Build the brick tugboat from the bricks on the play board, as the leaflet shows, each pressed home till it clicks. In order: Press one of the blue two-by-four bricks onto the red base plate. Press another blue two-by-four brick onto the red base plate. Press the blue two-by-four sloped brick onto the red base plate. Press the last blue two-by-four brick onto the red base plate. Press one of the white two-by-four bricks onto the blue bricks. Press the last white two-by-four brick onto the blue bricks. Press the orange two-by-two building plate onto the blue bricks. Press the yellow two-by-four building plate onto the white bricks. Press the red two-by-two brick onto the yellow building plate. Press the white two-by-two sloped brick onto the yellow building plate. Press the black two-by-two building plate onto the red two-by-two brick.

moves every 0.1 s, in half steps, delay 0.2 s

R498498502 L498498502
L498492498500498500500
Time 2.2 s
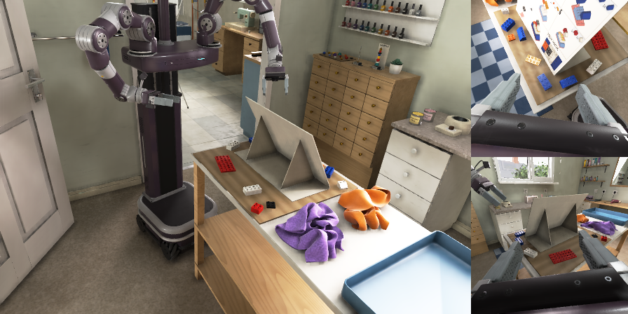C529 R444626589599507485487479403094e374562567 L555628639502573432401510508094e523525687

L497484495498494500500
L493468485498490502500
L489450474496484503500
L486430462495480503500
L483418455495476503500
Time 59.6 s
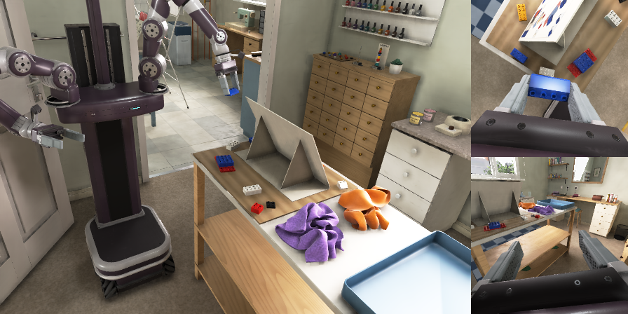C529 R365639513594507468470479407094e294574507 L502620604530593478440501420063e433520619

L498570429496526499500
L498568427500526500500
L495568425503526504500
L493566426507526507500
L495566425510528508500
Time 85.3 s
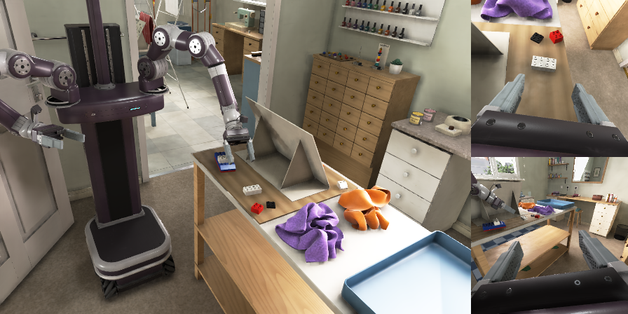C529 R365639513594507468470479407094e294574506 L517663531525564428406500467080e470567590

L523518461
L512516477500498498500
L505510493
L502502498
hold
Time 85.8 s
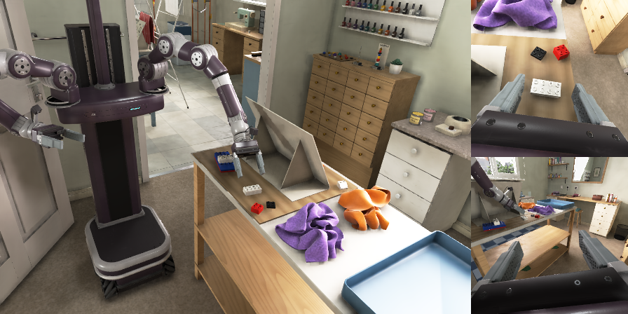C529 R365639513594507468470479407094e294574506 L525667516527565428406500465080e473576582

hold
L502508498
L505520493
L506534489
L505540485498498500500
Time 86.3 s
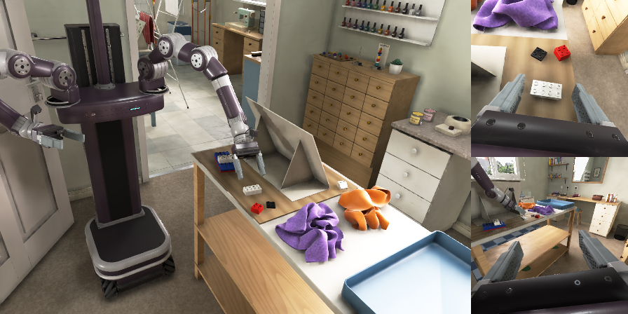C529 R365639513594507468470479407094e294574506 L525668515527564429407500464080e473578581

L505538487
L504532491
L503520495500500498500
L502512498
hold
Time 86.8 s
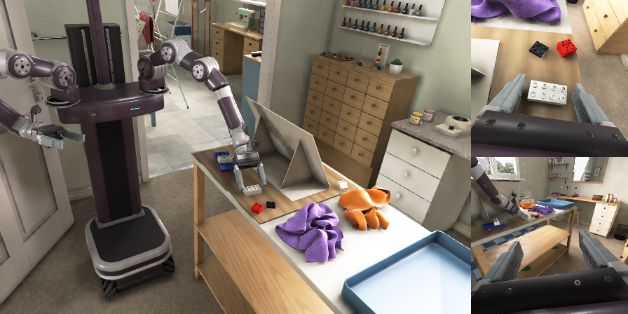C529 R365639513594507468470479407094e294574506 L527678511527564428407499464080e475588578

hold
hold
L498498502500500500460
L498498502500500500460
L500500502500500500460
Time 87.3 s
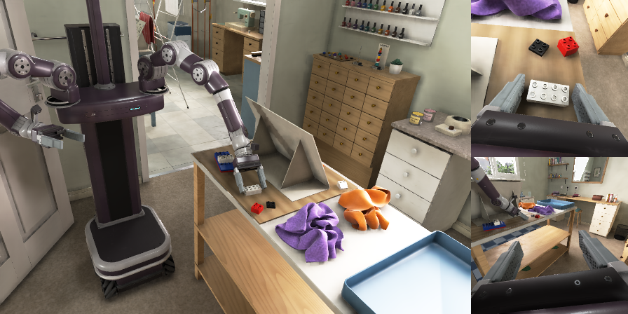C529 R365639513594507468470479407094e294574506 L527679511528564428407500464080e475590578

L500498500500500500490
L500498500500500500490
L498498502500500500490
hold
hold
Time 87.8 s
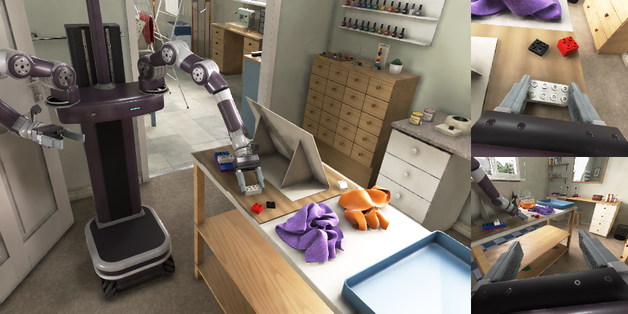C529 R365639513594507468470479407094e294574506 L527679511528564428407500464063e475590578

L500498500
hold
hold
hold
hold
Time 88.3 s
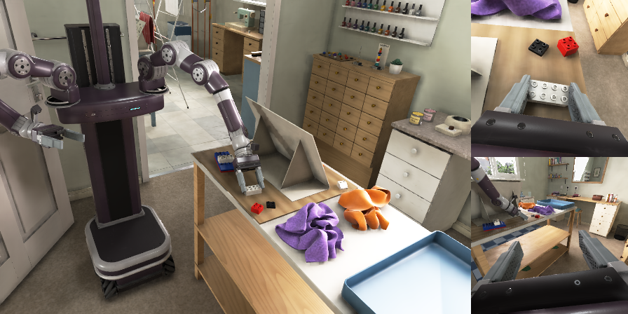C529 R365639513594507468470479407094e294574506 L527679511528564428407500464063e475590578

hold
L499498504
hold
L498498502
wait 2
L498490502
L498480502
L497462507
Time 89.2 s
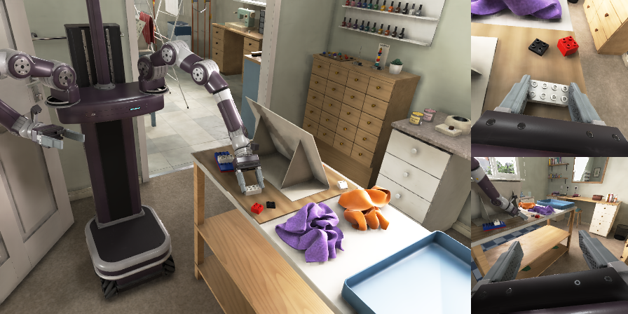C529 R365639513594507468470479407094e294574506 L527679511528564428407500464063e475590578

L493450516
L484444532500502500500
L473446548500504500500
L462458567
L453472583500506502500
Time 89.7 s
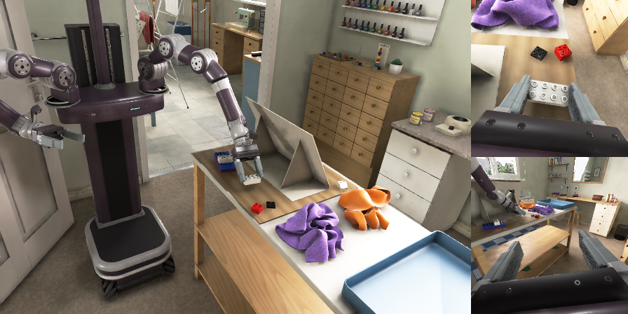C529 R365639513594507468470479407094e294574506 L525668516528564428407501464063e473580580

L449482594500506502500
L448486596500506502500
L448488596498506502500
L447490594500508502500
L449494594
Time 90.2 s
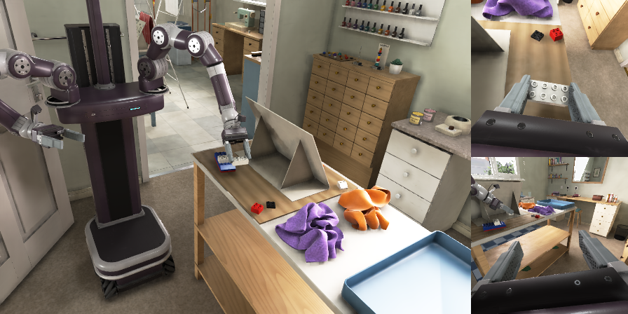C529 R365639513594507468470479407094e294574506 L513662538525564427405501468063e469566593

L451500591500506502500
L455508580
L464514564498504500500
L476516542500504500500
L487516525
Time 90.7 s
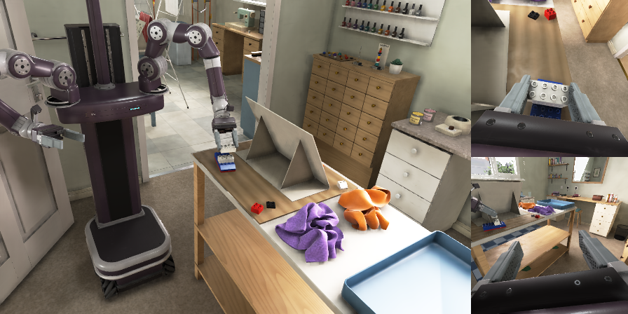C529 R365639513594507468470479407094e294574506 L501662560522564426404500472063e466560607

L492510512
hold
hold
hold
L498504502
L499512504
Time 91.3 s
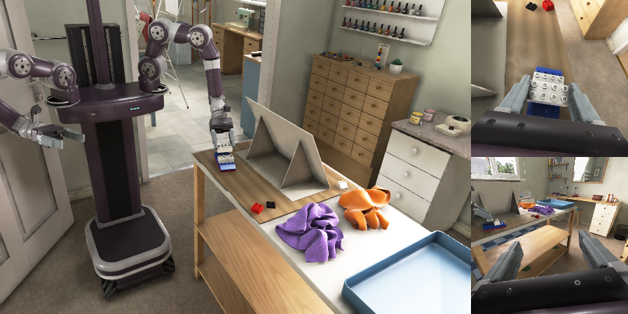C529 R365639513594507468470479407094e294574506 L498665565521564426404500473063e467562611

L501522504
L501526504
L498526502
L498520502500500500500
L498512498
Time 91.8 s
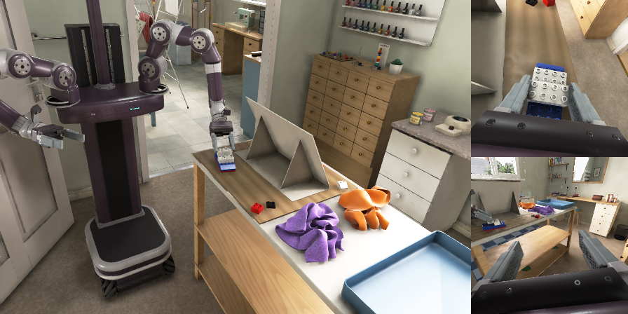C529 R365639513594507468470479407094e294574506 L498670565521564426404500473063e469566611

L499506496
L500502498
L500500502
L502500502
hold
hold
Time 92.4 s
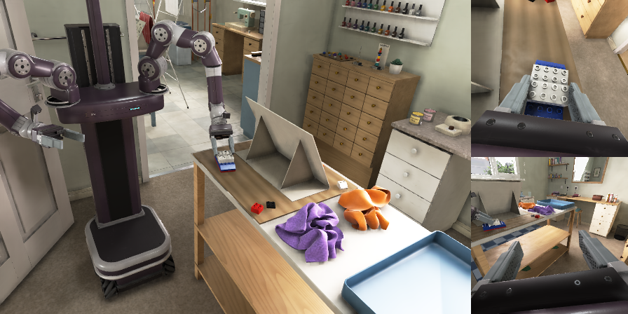C529 R365639513594507468470479407094e294574506 L498672565521564426404500473063e470569611

L498502502
L498506502
L498512502
L498516500502500502500
L498522500
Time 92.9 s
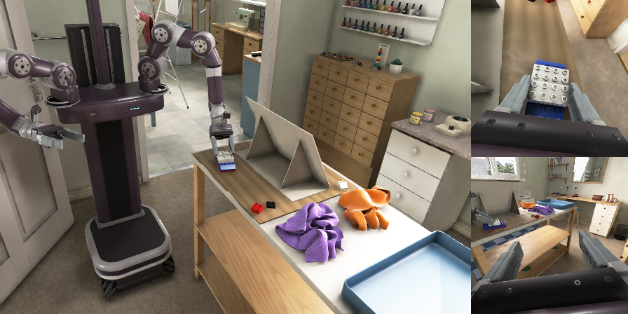C529 R365639513594507468470479407094e294574506 L499673565521564426404500473063e470570611

L498524500505500503500
L498522500
hold
hold
hold
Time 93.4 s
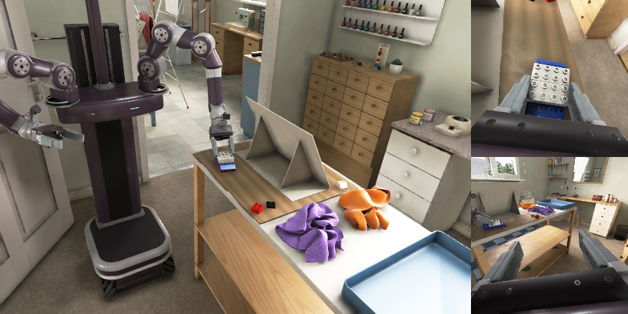C529 R365639513594507468470479407094e294574506 L499673565521563426404501473063e471571611

L498510500502500502500
L498502502500500500500
L498500502
L500500502500500500510
L500500502500500500509
hold
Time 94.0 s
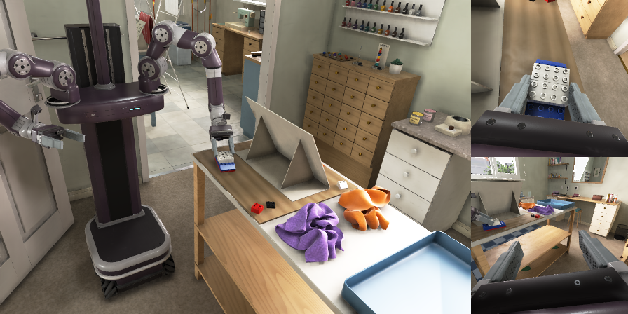C529 R365639513594507468470479407094e294574506 L499673565521563425404501473063e470570611

L498498500
hold
L498490502
L499482506
L500462510
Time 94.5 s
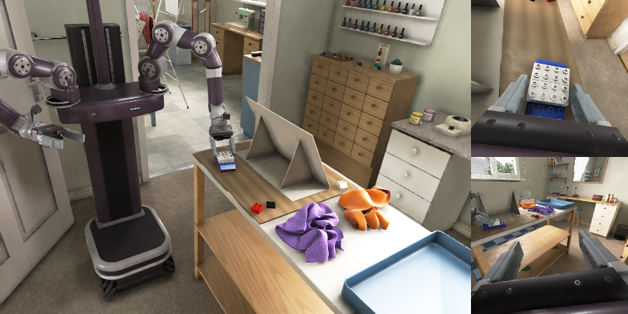C529 R365639513594507468470479407094e294574506 L498674565521563426404501473072e470570611

L502444512498498500476
L508424511498494500500
L514408507498492500500
L523398502498492498500
L529396494496490499500
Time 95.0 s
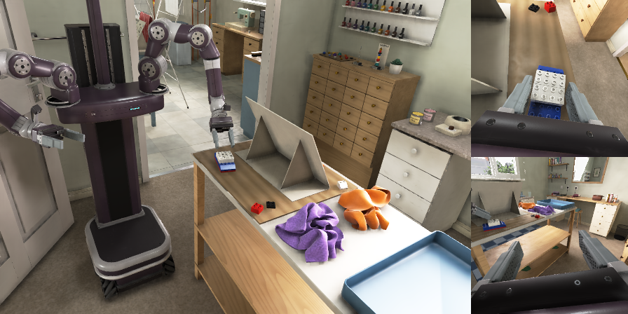C529 R365639513594507468470479407094e294574506 L499662567523563426404500471048e466560613

L534396485496490499500
L535398481498490500500
L538398476498490500500
L537402472498490500500
L536404466500492500500
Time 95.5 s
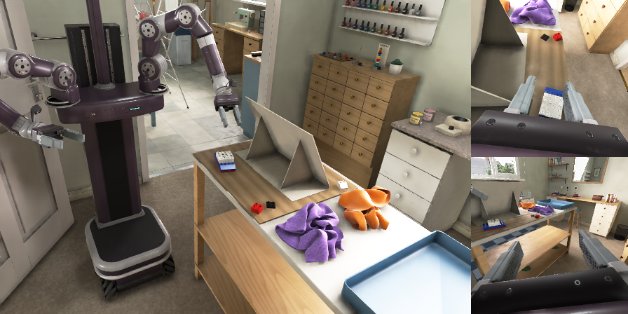C529 R365639513594507468470479407094e294574506 L506636565530561427407500462048e454542613

L538404464502494500500
L534416465502496500500
L528432468500496500500
L522450475500498502500
L515468485
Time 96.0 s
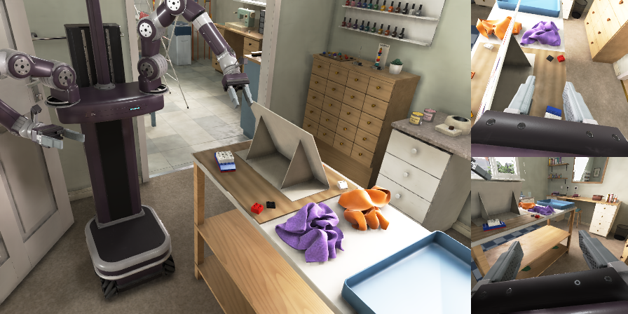C529 R365639513594507468470479407094e294574506 L515611556534562430410500456048e446531611

L507482495500500500500
hold
hold
hold
B500503500
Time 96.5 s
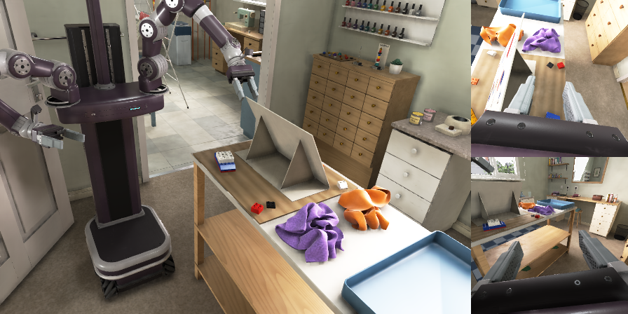C529 R365639513594507468470479407094e294574506 L519604552535563430411500455048e445529610

B499513500
B499528500
B498541499
B498552499
B497559499
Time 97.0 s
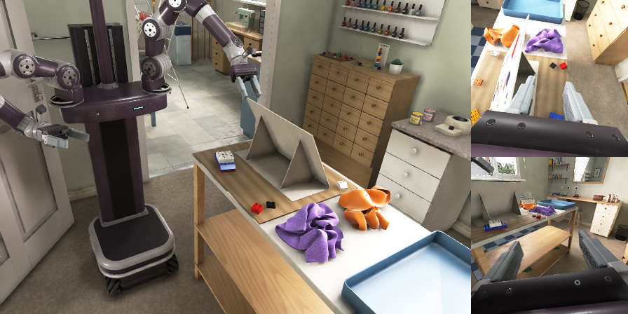C529 R370639516594507468470479407094e298574509 L524603556535563431411501455048e449529613

L500498502 B497562499
B497561499
B498556499
B498548499
B498536499
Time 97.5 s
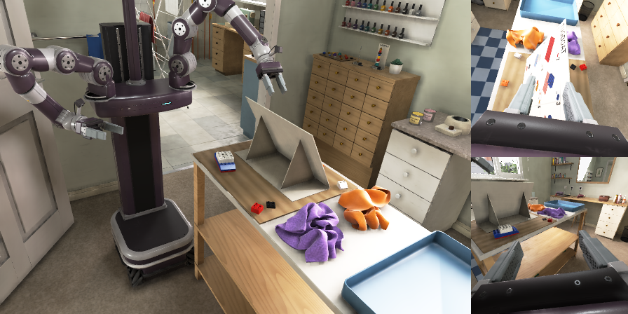C529 R397639534594507467469479407094e323574526 L551604573534563430410500456048e474529629

B499522500
hold
hold
hold
hold
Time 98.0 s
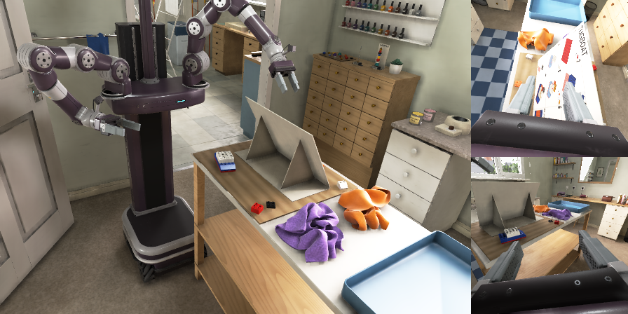C529 R408639542594507467469479407094e336574535 L562604580534563430410500456048e488529638

hold
hold
hold
hold
L504508499
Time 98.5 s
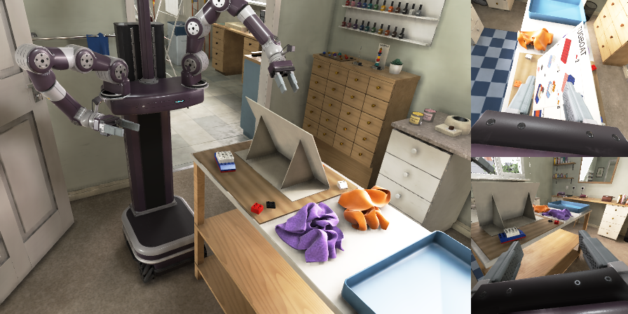C529 R408639541594507467469479407094e336574535 L561604580534563430410500456048e488529638

L514520499
L526538499
L538554498
L548570496
L552578496
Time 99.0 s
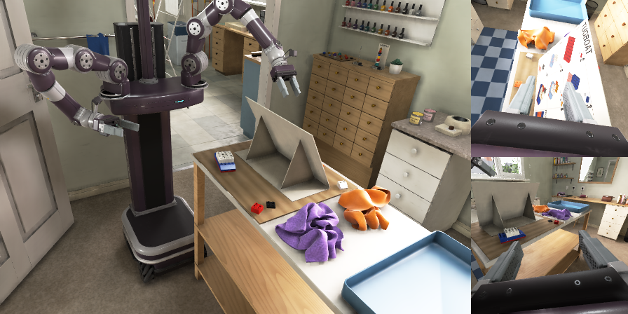C529 R407639541594507467469479407094e336574535 L565610579534563430410500456048e492531637

L555584497502500500500
L556584497
L556584497
L556584495
L556584495500498500500
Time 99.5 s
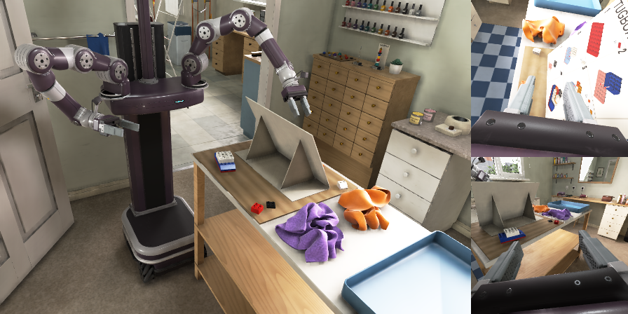C529 R408639541594507467469479407094e336574535 L579631577533564431410500457048e510546632

L556582495
L556584495
L552584494
L544576493
L535564493
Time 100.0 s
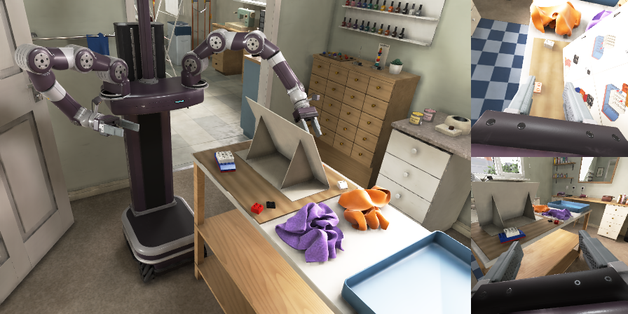C529 R408639541594507467469479407094e336574535 L594653575533564431410499457048e525568629

L523546493502498498500
L513528495
L505512497500498498500
hold
hold
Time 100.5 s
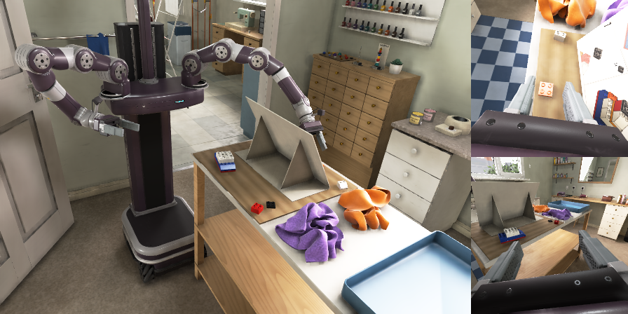C529 R408639541594507467469479407094e336574535 L601667573533565431410500456048e531585627

hold
hold
L502508498
L502520491
L505534487
L507542484
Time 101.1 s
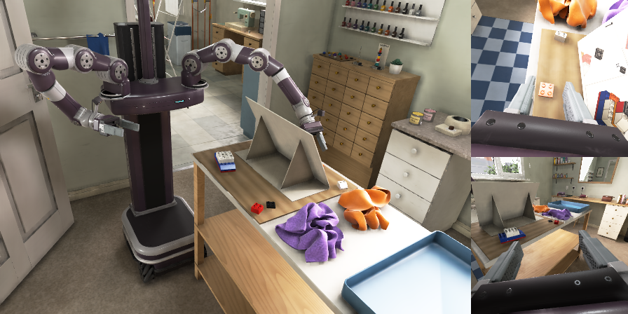C529 R408639541594507467469479407094e336574535 L601668573534564431410500456048e531587627

L507542484
L506534489
L503522493
L500512498
L500502500
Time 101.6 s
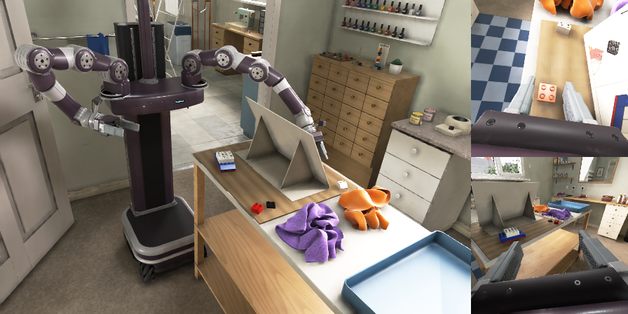C529 R408639541594507467469479407094e336574535 L603678569533565431410500456048e532598625

hold
L500498500
L498498500500500500460
L498498500500500500460
L498498500500500500470
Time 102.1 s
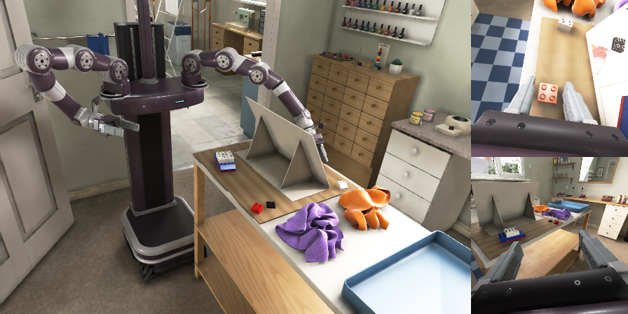C529 R408639541594507467469479407094e336574535 L604680568534564431410500456048e532601624

hold
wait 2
L498490502
L498478502
L495458505
L489440508500502500500
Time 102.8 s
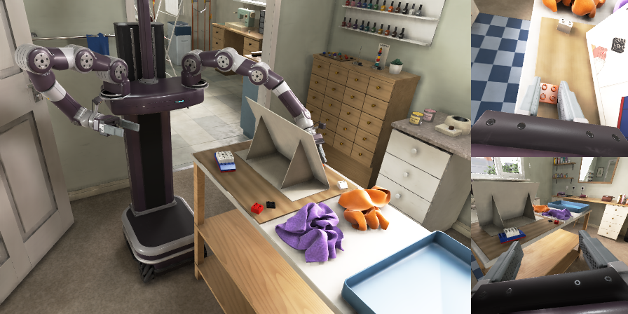C529 R408639541594507467469479407094e336574535 L604679568534565431410500456031e532600624

L480420514500504500500
L471408520500506502500
L463402530500506502500
L454402536502508502500
L447402539502508502500
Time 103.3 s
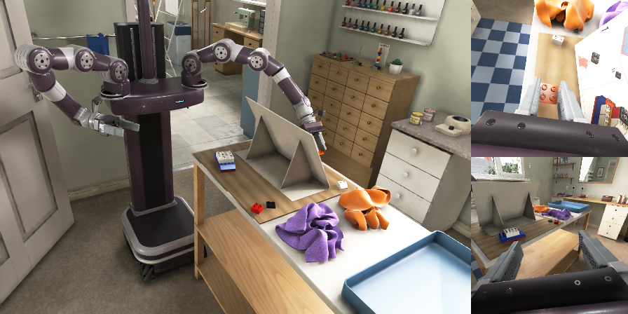C529 R408639541594507467469479407094e336574535 L600663571533564431410500457031e530583626

L445404542503508504500
L444408544503508504500
L440410545502508502500
L438416547500508502500
L434420548501508504500
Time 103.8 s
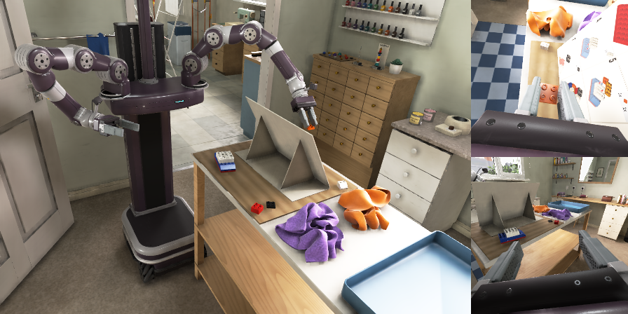C529 R408639541594507467469479407094e336574535 L587639581529566430407501462031e519557633

L433422550503508504500
L431424551
L427428553500506502500
L425434554
L431442551500504502500
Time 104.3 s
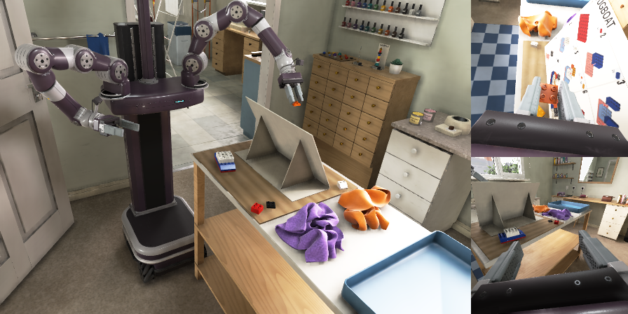C529 R408639541594507467469479407094e336574535 L570618593525566430406501467031e502537641

L439454543
L455468531500504502500
L471478520
L488490511
L497496505
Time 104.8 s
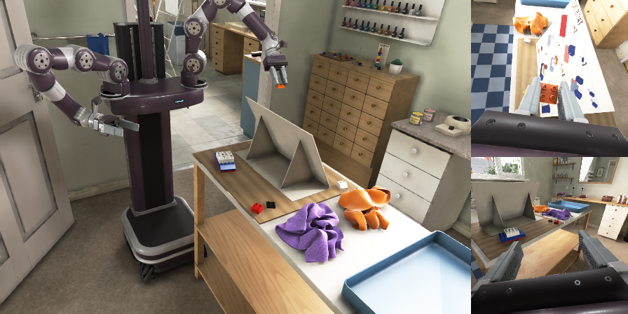C529 R407639541594507467469479407094e336574535 L554605605524566429405501469031e485527647

hold
hold
hold
hold
B500497500
B499487500
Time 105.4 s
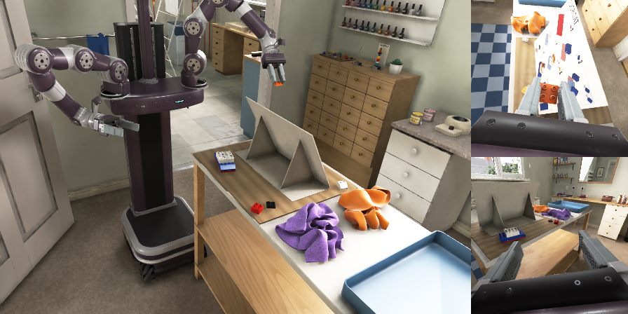C529 R408639541594507467469479407094e336574535 L552603606523567429405500470031e483526647

B498474500
B497461500
B496449500
B495441501
B495437501
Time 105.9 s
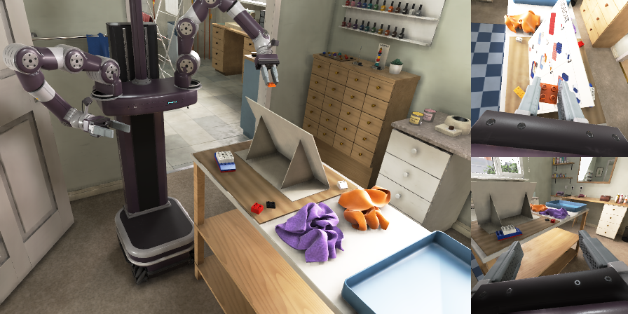C529 R397639536594507467469479407094e327574531 L542604601523567429405500470031e474526643

B495437500
B496440500
B496446500
B496455500
B497467500
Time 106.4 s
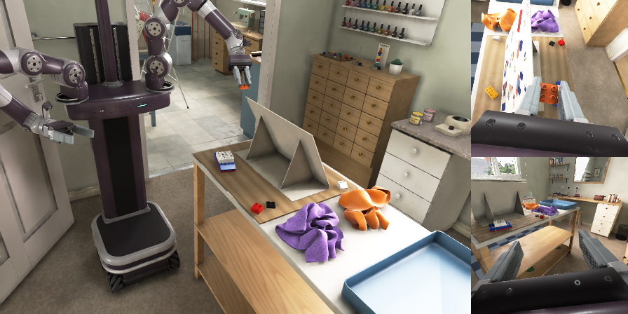C529 R368639521594507467469479407094e299574516 L512603586523567429405500469031e446526629

B499481500
B502494500
B511501500
B523504500
B536506500
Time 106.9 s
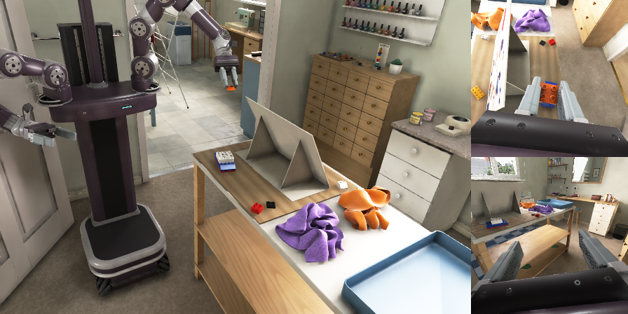C529 R357639516594507467469479407094e286574509 L502603581523567429405500469031e433526622

B548508500
B556508499
B561509499
B565510499
B564510500
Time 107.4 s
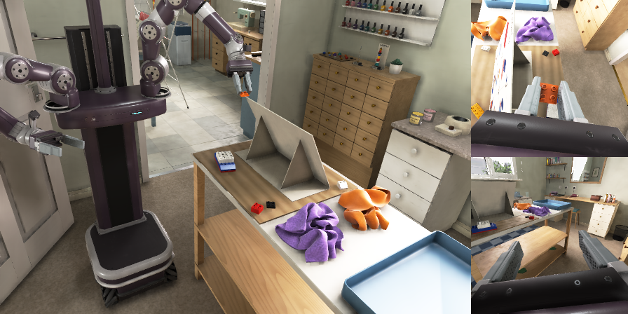C529 R372639498594507467469479407094e299574494 L517603562523567429405500470031e445526607

B560509500
B554508500
B545506499
L495496507500500500500 B533505499
B521503500
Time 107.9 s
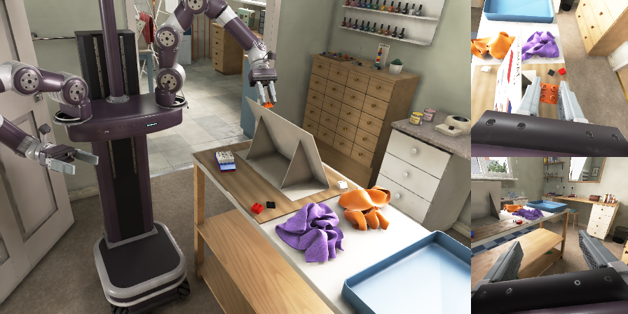C529 R392639473594507467469479407094e319574469 L537604537522567429405500470031e466526582

hold
hold
hold
hold
hold
